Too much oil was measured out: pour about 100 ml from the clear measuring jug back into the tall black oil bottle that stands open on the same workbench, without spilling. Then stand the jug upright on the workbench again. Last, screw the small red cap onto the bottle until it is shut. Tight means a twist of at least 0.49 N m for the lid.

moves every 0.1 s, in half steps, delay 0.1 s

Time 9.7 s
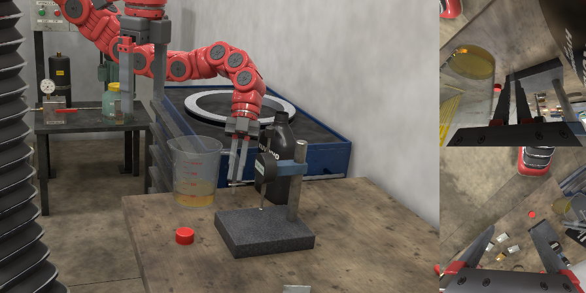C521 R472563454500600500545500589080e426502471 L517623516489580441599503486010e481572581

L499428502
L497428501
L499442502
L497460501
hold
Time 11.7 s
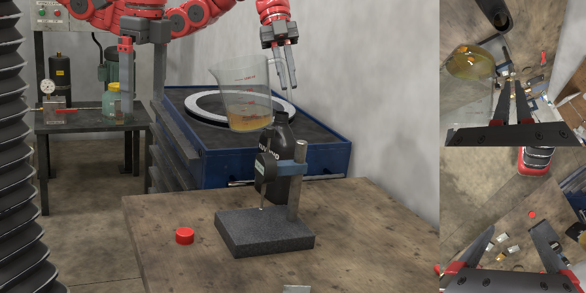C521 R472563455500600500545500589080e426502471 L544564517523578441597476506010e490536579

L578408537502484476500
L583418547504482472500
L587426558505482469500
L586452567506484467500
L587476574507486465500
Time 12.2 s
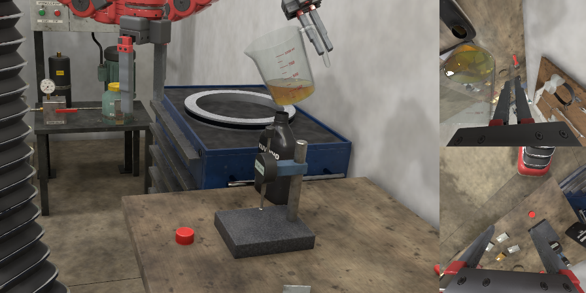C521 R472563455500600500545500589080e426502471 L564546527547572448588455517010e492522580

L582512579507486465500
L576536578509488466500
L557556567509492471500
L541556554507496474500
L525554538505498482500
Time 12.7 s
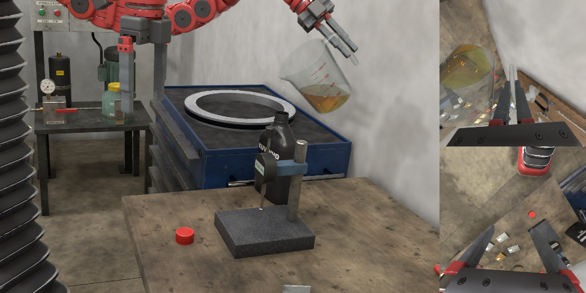C521 R472563455500600500545500589080e426502471 L582551543569559458570432521010e493533585

L516544529504498488500
L508530518502498492500
L505518512
L500508504501500498500
hold
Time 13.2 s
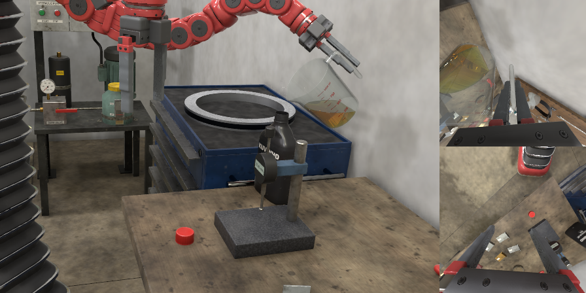C521 R472563455500600500545500589080e426502471 L586560548575553460563425520010e491546588

hold
hold
hold
L487492500504500488500
L474484497507500479500
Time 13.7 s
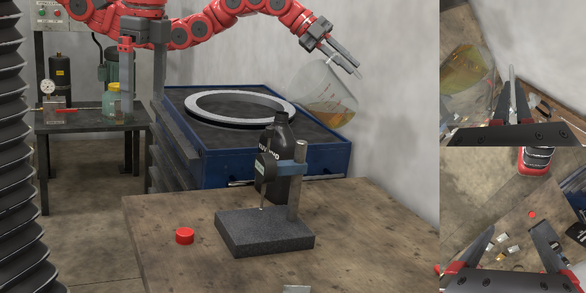C521 R472563455500600500545500589080e426502471 L586560548575553460563425520010e491546588

L467480494508500473500
L468474492506500472500
L472478494507500474500
L478474495505500478500
L483480498504500484500
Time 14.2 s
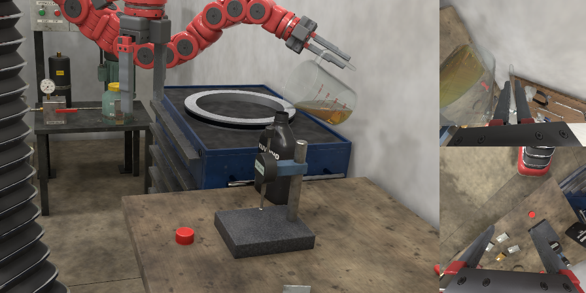C521 R472563455500600500545500589080e426502471 L579556546585538463546412514010e483558586

L486480497502500488500
L488486501502500492500
L491492500
L496494500501500498500
L496496500
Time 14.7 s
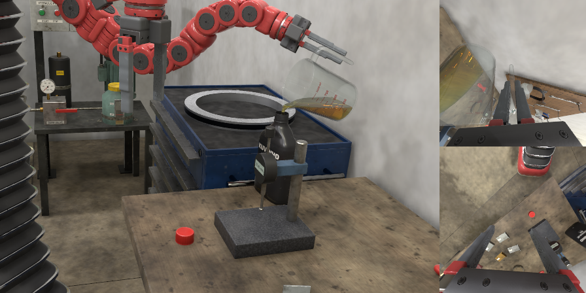C521 R472563455500600500545500589080e426502471 L577553546588532464539409512010e480562585

hold
hold
L496494503501500498500
hold
L496494500
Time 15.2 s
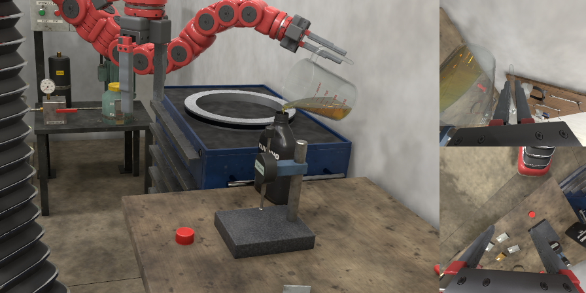C521 R472563455500600500545500589080e426502471 L577553546588532464538408512010e480562584

hold
hold
L496496503499500497500
hold
L496496503
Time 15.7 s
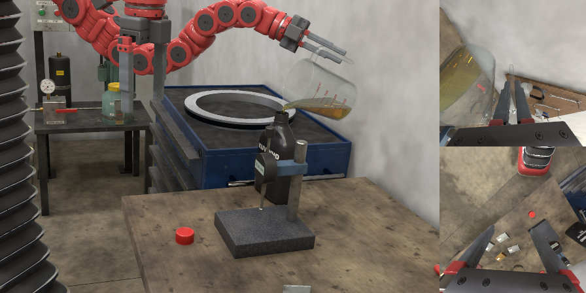C521 R472563455500600500545500589080e426502471 L577553545588531464537408512010e480562584

L495492502
hold
hold
L497494501501500498500
hold
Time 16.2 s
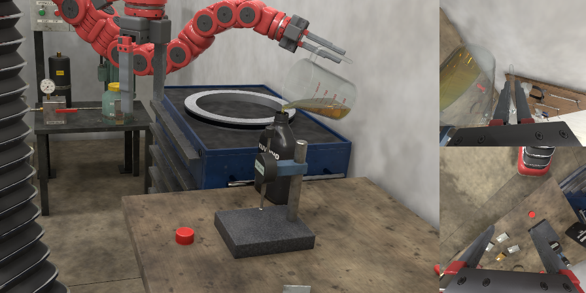C521 R472563455500600500545500589080e426502471 L576553545588531464537408512010e479563584

hold
hold
L495494502
hold
L495494502499500497500
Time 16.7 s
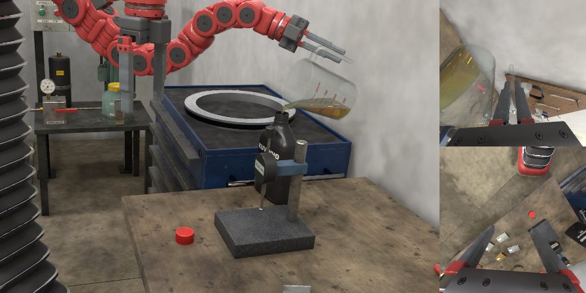C521 R472563455500600500545500589080e426502471 L576553545588530464536408511010e479563584

hold
hold
hold
L497494501
L497494501501500498500
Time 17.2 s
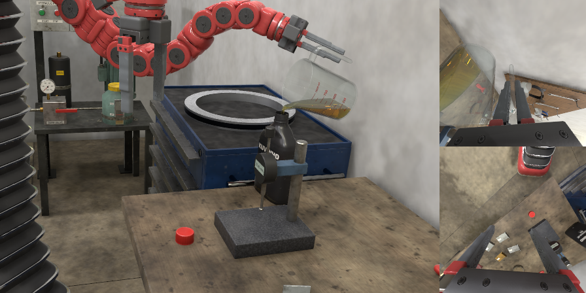C521 R472563455500600500545500589080e426502471 L576553545589529464535407511009e479564584

L496494500
L495494502
hold
hold
L497494501501500498500
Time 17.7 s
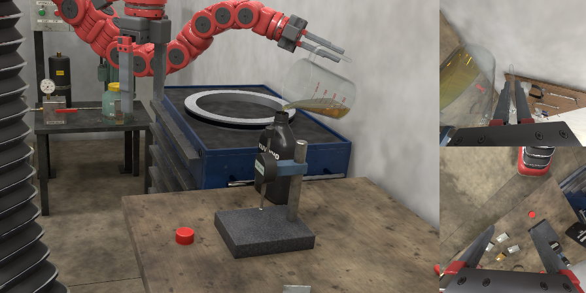C521 R472563455500600500545500589080e426502471 L576552545589529465535407511009e478564584

hold
hold
L496494503
L495494502
L495494502499500497500
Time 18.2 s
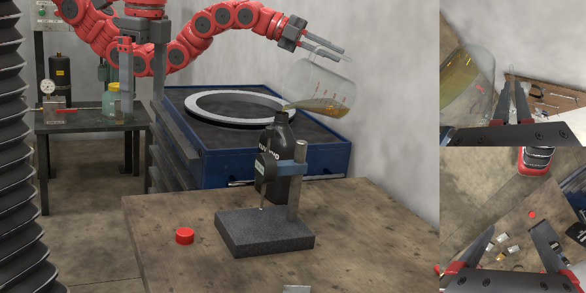C521 R472563455500600500545500589080e426502471 L576552545589529465534407510009e478564584

hold
hold
hold
hold
hold
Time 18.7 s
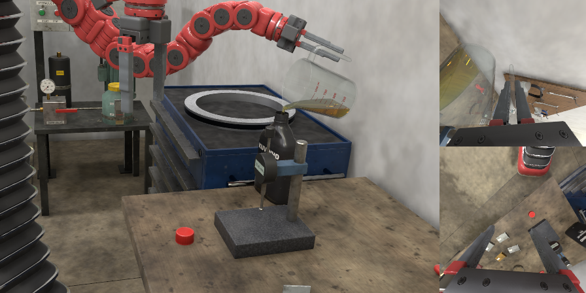C521 R472563455500600500545500589080e426502471 L575552545589528465533406511009e478564584

hold
hold
hold
L497492501501500498500
L495492502
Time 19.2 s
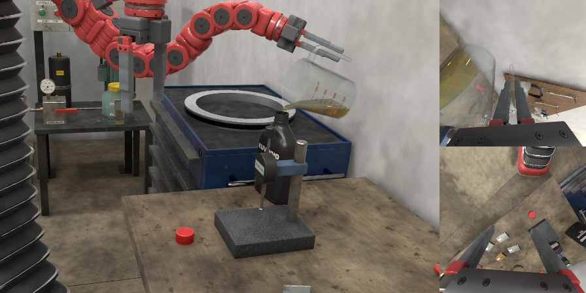C521 R472563455500600500545500589080e426502471 L575552545589528465533406511009e478564584

L493490501502500496500
L491492500500500496500
L493492501500500496500
L493494501
L496494500501500498500
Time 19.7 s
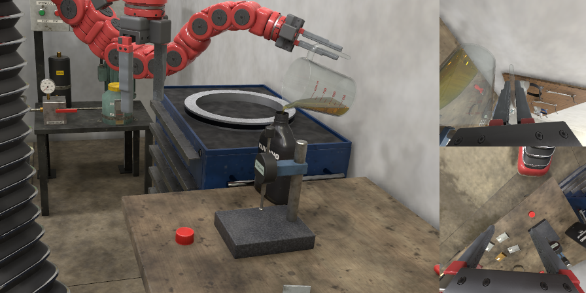C521 R472563455500600500545500589080e426502471 L574551545590525465531405510009e477565584

L497496501
hold
hold
hold
hold
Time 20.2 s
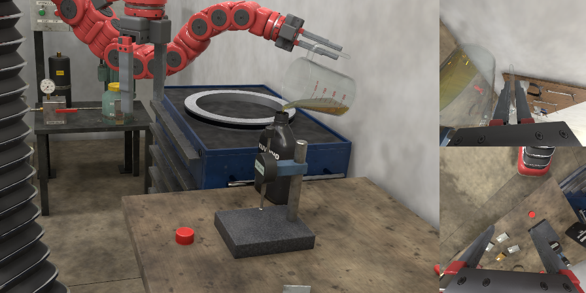C521 R472563455500600500545500589080e426502471 L574551545590525465530405509009e477565584

hold
hold
hold
L499498502
L507506504498500508500
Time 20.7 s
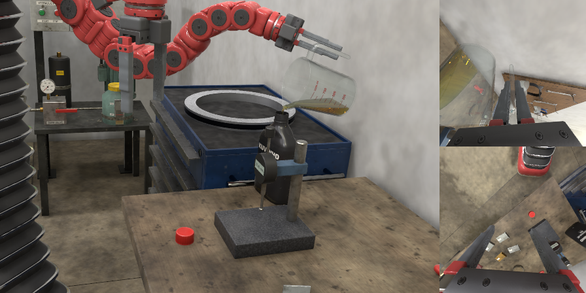C521 R472563455500600500545500589080e426502471 L574551545590525465530405509009e477565584

L519518508494500519500
L527528513491500529500
L531536514487500536500
L529546513487500541500
L527538513488500539500
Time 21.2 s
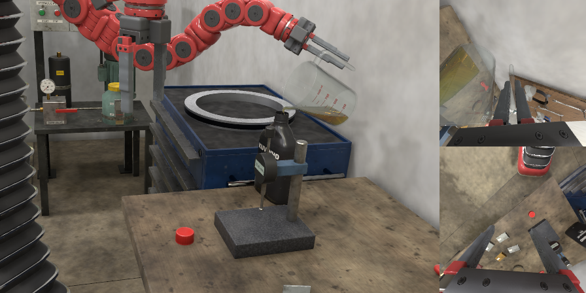C521 R472563455500600500545500589080e426502471 L580558546584540463548414516009e482559585

L519532510490500535500
L516522509491500529500
L510516507494500524500
L506508506495500518500
L500504504498500512500
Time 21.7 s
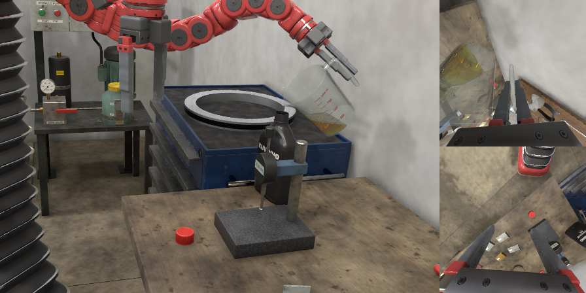C521 R472563455500600500545500589080e426502471 L585564548572556459568429521009e491547589

L498498504
hold
hold
hold
hold
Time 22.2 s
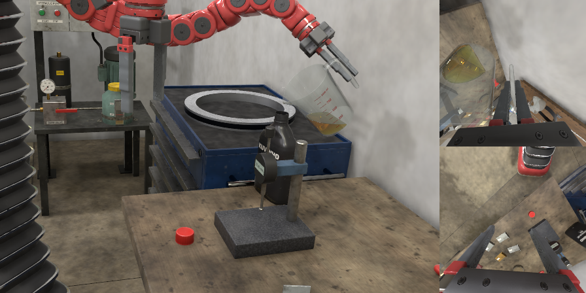C521 R472563455500600500545500589080e426502471 L586565548570559459570432522009e493544589

hold
L497494501499500502500
L497492501498500504500
L495480497
L491466491
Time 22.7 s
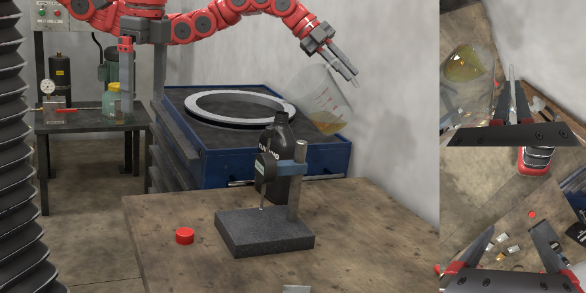C521 R472563455500600500545500589080e426502471 L586565548569559458571433522009e493543590

L484442480499502502500
L474422468498502504500
L456410451496504512500
L433412434494506519500
L413438421490512531500
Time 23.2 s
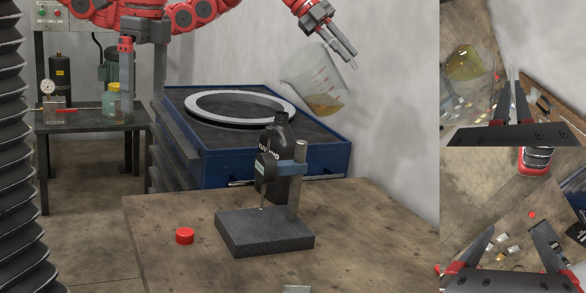C521 R472563455500600500545500589080e426502471 L580550541565562456575437522009e493534586

L398476415490514540500
L392516419491518543500
L391552425492520539500
L394582440493520537500
L399596452495520534500
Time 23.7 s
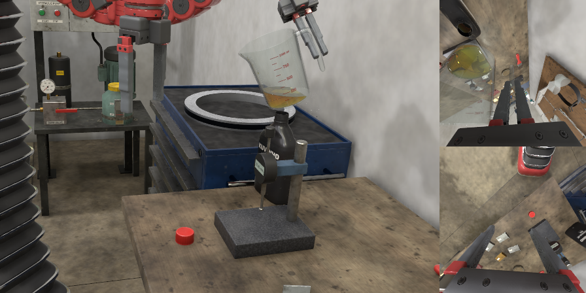C521 R472563454500600500545500589080e426502471 L557551522539574445592463515009e492524580

L404604464496520532500
L408612473497520530500
L414616483499518527500
L416620491500518525500
L420620497498518524500
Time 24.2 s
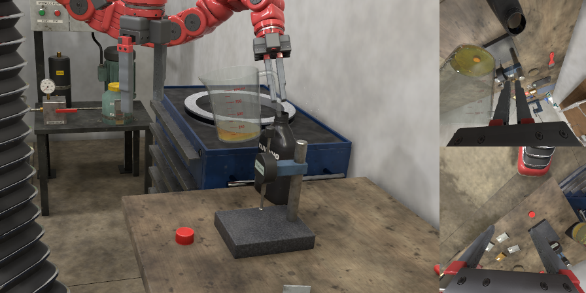C521 R472563455500600500545500589080e426502471 L536577515513579440599485501009e489542579

L423620504501518523500
L434606508500514521500
L442592510502512517500
L456570510501510514500
L466554509501508510500
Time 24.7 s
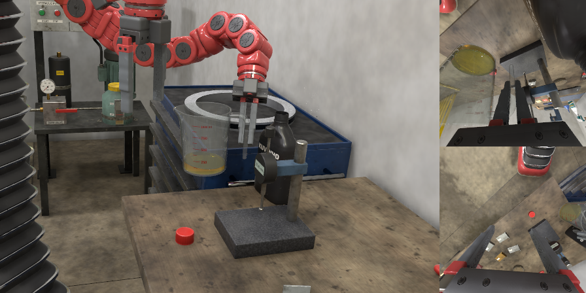C521 R472563455500600500545500589080e426502471 L520602516494580440599500489009e484561581

L480530507501504507500
hold
hold
hold
hold
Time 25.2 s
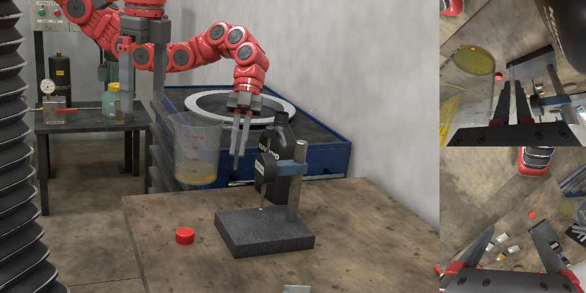C521 R472563455500600500545500589080e426502471 L517608516489580440599503486009e482565582

hold
L499496502
hold
L499496502501500503500
hold
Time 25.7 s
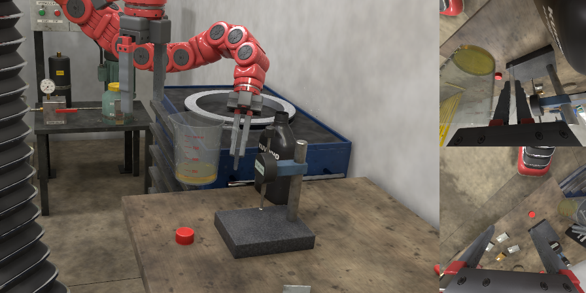C521 R472563455500600500545500589080e426502471 L517608516489580440599503486009e483565581

hold
hold
L498512504
L498528504
L498552504
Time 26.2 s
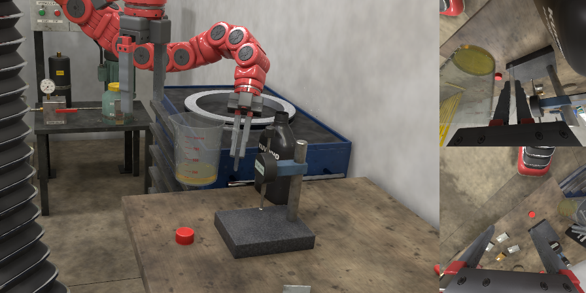C521 R472563455500600500545500589080e426502471 L518610516489580441599504486009e483565581

L497564501
L496562503
L497546501
L496528503
L497516501
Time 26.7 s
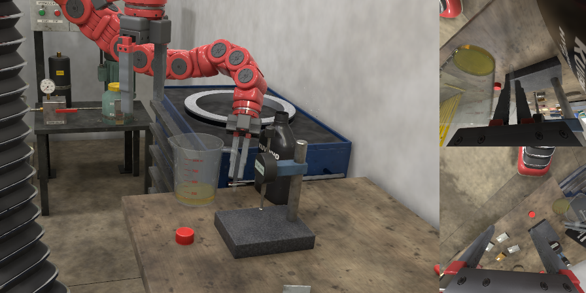C521 R472563455500600500545500589080e426502471 L518623516489580441599504486009e481571582

L496510503
L497506501500500500518
hold
hold
hold
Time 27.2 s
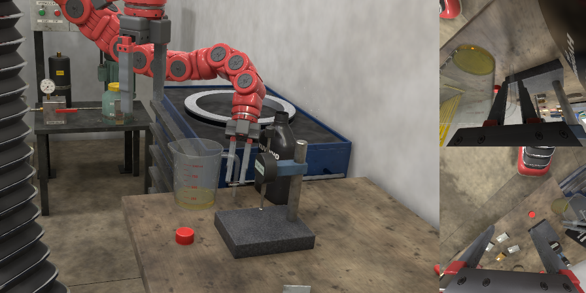C521 R472563455500600500545500589080e426502471 L518626516489580441599503486027e481573581

hold
hold
hold
R502512496503498495480 L497486510
R507528488507494488500 L498474520
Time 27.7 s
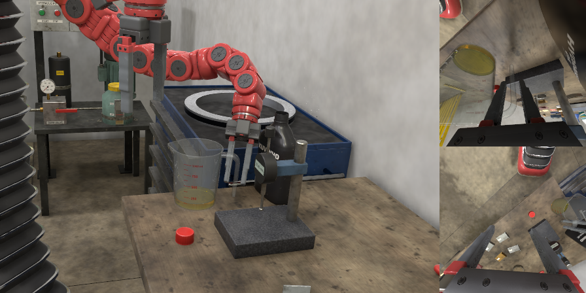C521 R472563455501600500545499589080e426502471 L517626516489580441599504486027e481572581

R511548479509492480500 L501456532
R514562474512490474500 L502444542
R517574473513488471500e461564458 L503436558497494501500
R520580472512486465500 L505436571494486499500
R522582476509486462500 L503448579489476499500
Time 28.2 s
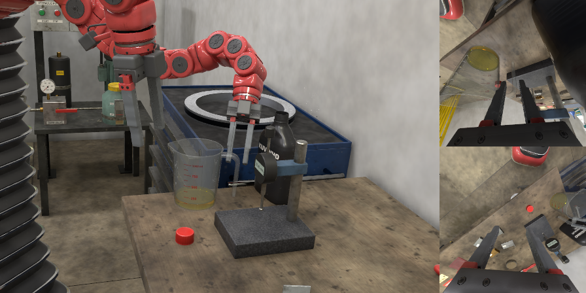C521 R476577449517598510537484592060e420514463 L518615526491579440599503489027e481571587

R522582485508486461500e453596474 L501458578486470497500
R523582492503488461500 L501470578485468499500e461540572
R520576504500488462500 L504472573484468496500e465536574
R514556508497492469500 L504482555488476498500e475528559
R509534509495494479500 L508488536491484500500e485514540
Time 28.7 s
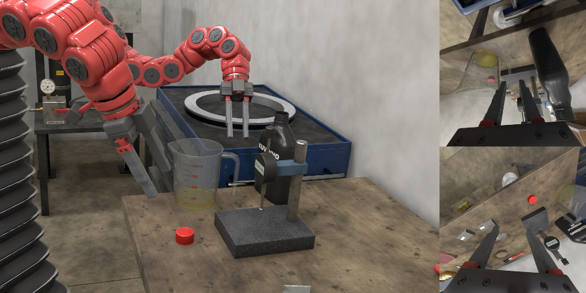C521 R482596446544588517520472594060e409535459 L519606543509573432599500513027e473579603

R503522511496496486500 L508492523494488499500e494508524
R504520509495498488500 L508494518496490500500e495506522
R508514511495496488500e495538522 L507494517496490500500e494506519
R516504513493494487500e513560539 L506494519496492498500e494504519
R509512512495496488500e529582556 L507494520495490497510e492506519
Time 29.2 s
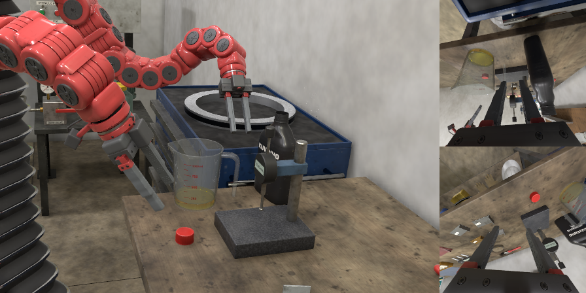C521 R484601448553584515514474596060e404543463 L521605548516569430597500523027e470581610

R500528516493498487500e535590578 L515494522493488496500
R496538520491498486500e533582591 L523496524492484498500
R498538529490498485500e534570596 L527496526490484497500
R499540536487496486500e533558595 L528496529490482497522
R499550545480494482500e530558609 L532496529490482497500
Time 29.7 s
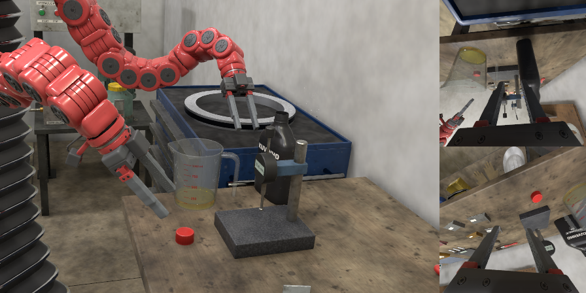C521 R484608452562578512509479597060e411562480 L526604553525565428594500533044e467584615

R495560559476494480500e521572625 L536498526490480497528e498508508
R490570574475492484500e509588630 L533500523491482495500e494510511
R485568583473492487500e491594625 L524498518493486496500e493510508
R485556583477492492500e483576607 L514498512
R489538578485494499500e484548589 L503496506498496499500
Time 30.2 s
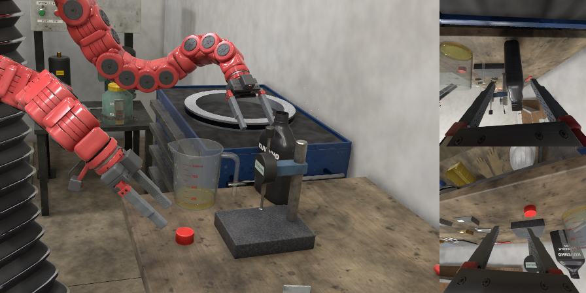C521 R482623467571571502502496600060e414579508 L534604559536559428589500545079e466586618

R494522565492494502500e493520564
R497514553498496504500
R496506532 L498498499
R499500515
hold
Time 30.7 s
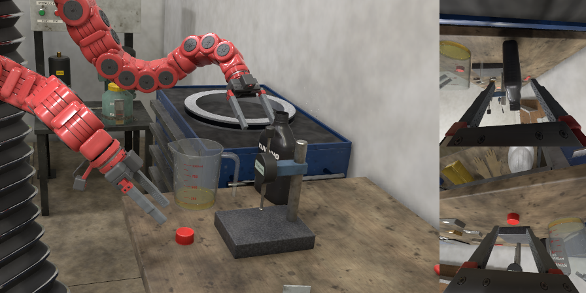C521 R481628480570572501499500600060e412585523 L534604559537559428589500546079e465587619

hold
hold
hold
hold
R497494501 L496498498
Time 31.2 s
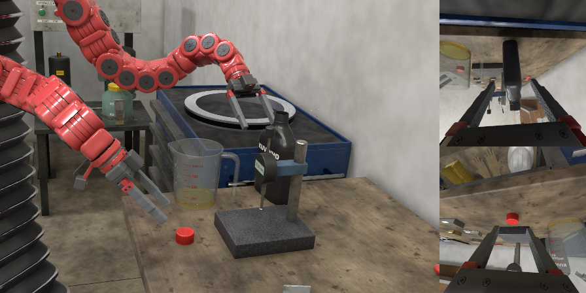C521 R481628480570572501498500600060e412585524 L534604559537559428589500546079e465587619

R496494500
hold
hold
hold
R504506500 L502506488
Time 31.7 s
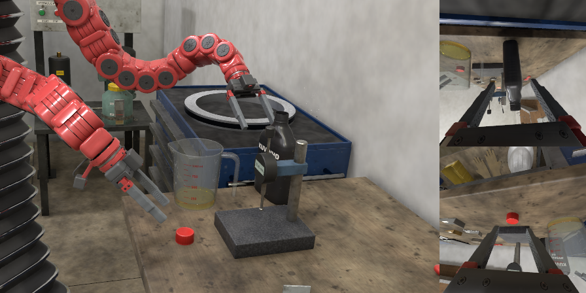C521 R480627480570572501498500600060e412585524 L534604559537559428589500546079e465587618

R512514499 L509516475
R521528500 L518530455
R526536498 L526540444
R531540497 L528548436
R532540499 L528550436
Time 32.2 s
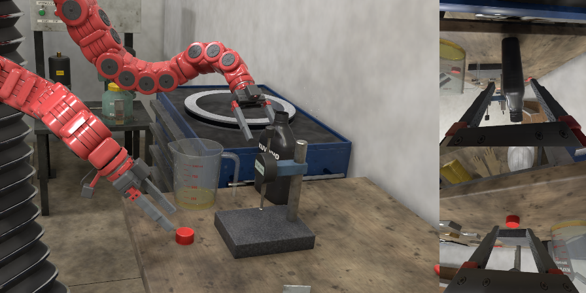C521 R485633480570572501498500600060e412587522 L538611550536559428589501546079e467588613

R527532496 L525540445
R520526502 L518530458501498498500
R513516500 L513518473
R508510502500500500500 L508512481
R504504500 L507508488
